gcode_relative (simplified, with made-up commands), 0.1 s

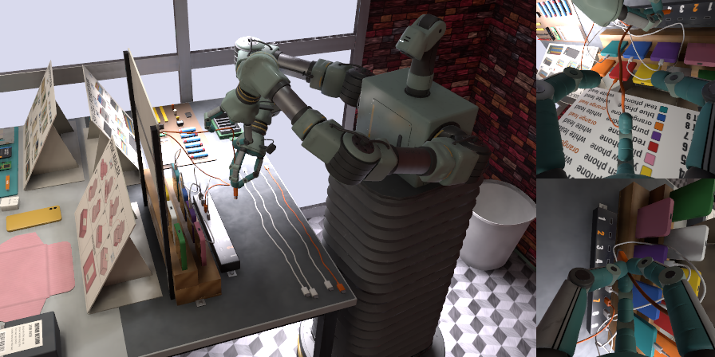R 485 -158 204, 57 38 -73, 79 -50 35, 1, tips 0 -5 146, 9 4 147, -9 5 146. L 520 -146 389, 13 -47 -87, -19 85 -49, 62, tips 0 39 141, 34 -19 141, -34 -19 141. Base. Camera 1034 944 1116, -41 -70 -59, -87 49 3

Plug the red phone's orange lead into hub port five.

T1 G91 G1 X0.7 Y-0.5 Z-1.4 A-0.1 B0.2 C0.0 S0.0
T2 G91 G1 X-0.5 Y7.3 Z7.6 A1.7 B-1.1 C-1.0 S61.9
